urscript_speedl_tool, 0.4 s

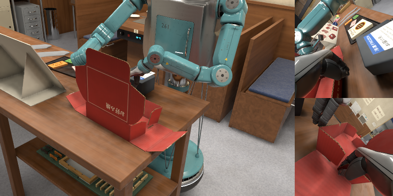R -166 612 994, -5 99 -9, 78 -2 -63, 0, tips 14 38 124, 21 50 125, 3 50 124. L -41 576 1094, -1 100 0, 97 1 -23, 0, tips 15 -42 124, 21 -52 125, 5 -50 125. Base. Camera 630, 3 48 87, 100 -6 0

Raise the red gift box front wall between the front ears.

speedl(in_tool([0.002, 0.000, 0.001, -0.02, -0.59, 0.00]), a=5) # right
rq_move(254) # right
set_thumb([0.000, 0.000, 0.000]) # right
set_index([0.000, 0.000, 0.000]) # right
set_middle([0.000, 0.000, 0.000]) # right
speedl(in_tool([-0.050, -0.025, -0.011, 0.00, 0.00, -0.19]), a=5) # left
rq_move(255) # left
set_thumb([-0.004, 0.023, 0.009]) # left
set_index([0.001, -0.015, 0.007]) # left
set_middle([-0.002, -0.005, 0.005]) # left
set_base([0.000, 0.000, 0.000])
